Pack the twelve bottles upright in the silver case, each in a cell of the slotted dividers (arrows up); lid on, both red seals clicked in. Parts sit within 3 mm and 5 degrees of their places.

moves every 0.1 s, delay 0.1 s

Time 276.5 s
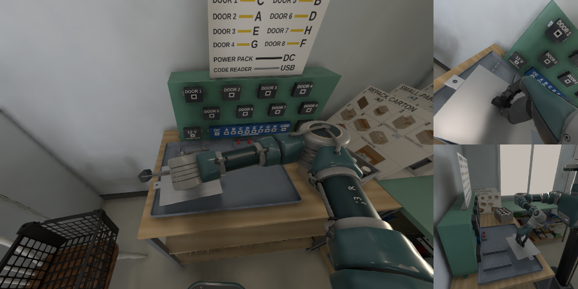C543 R475611328499600507484493598007t515535624i524556626m507557625r490541557l478541552e562559312

R537473505500498500500
R547482506499498500500t504523491r500501499
R552487506500498500500e555492472
R552491505500498500500e554494467
R551494506500498500500e553497462
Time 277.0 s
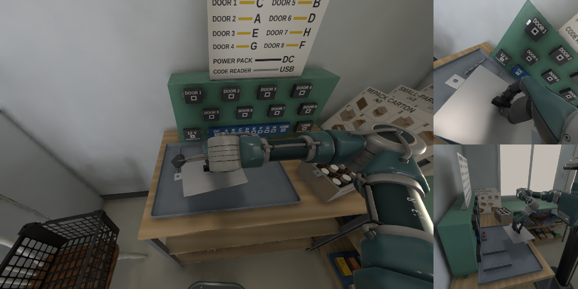C543 R499602331499600507480493598007t515535624i524556626m507557625r490542556l478542551e589554299

R551497506500498500500e549499458
R552499506500498500500e544502455
R553498506500498500500e540502452
R553499506e534503452
R552500506500499499500e531504452
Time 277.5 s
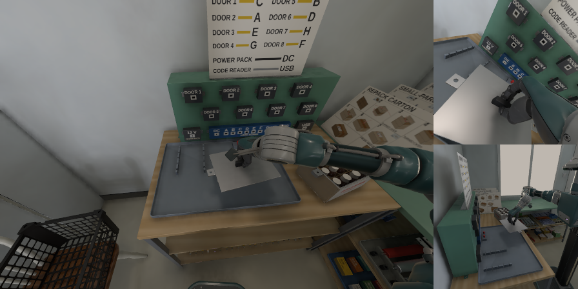C543 R528601335498600507477493597007t515535624i524556626m507557625r490542556l478542551e612554275

R552499506500498500500
R552499506500498500500
R552499506500498500500
R552499506
R552499506500498499500
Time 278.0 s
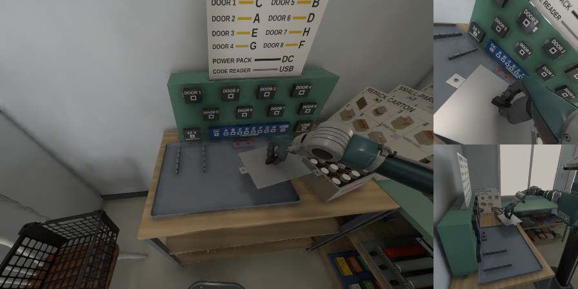C543 R557603339498600506473493596007t515535624i524556626m507557625r490542556l478542551e621557252

R552499506
R552499506501498500500
R552499506
R552499506500498500500
R552498506
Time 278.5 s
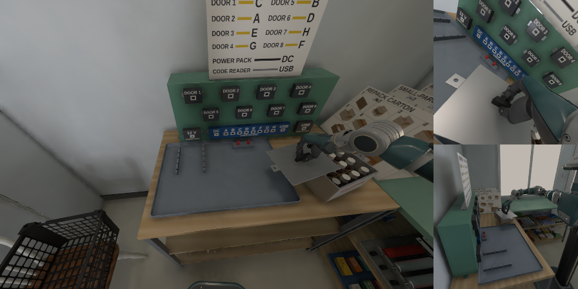C543 R586603344497600507470493595007t515535624i524556626m507557625r490542556l478542551e623557240

R552498506500498499500
R552499505
R552499505501498499500
R551498506
R547498506500498500500
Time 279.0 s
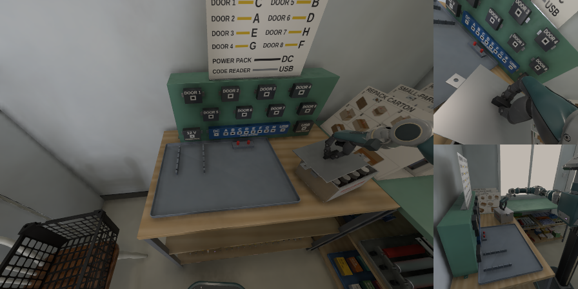C543 R612604347498600507467493594007t515535624i524556626m507557625r490542556l478542551e623557239

R541498505t505523491r500501500
R530498503500499499500
R518498501
R509497499
R503497499
